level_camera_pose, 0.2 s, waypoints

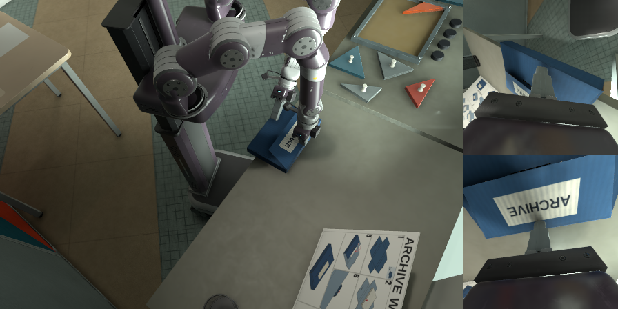R 160 978 588, 0 100 0, 60 0 80, 0. L 65 980 710, -35 77 -54, 49 64 59, 0. Base. Camera 1029, -9 87 49, 99 11 0
R540745397500600500560500580000 L516745428465577446549564559000 B500500500

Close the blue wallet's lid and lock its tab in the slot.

L516746428467577446550563560000
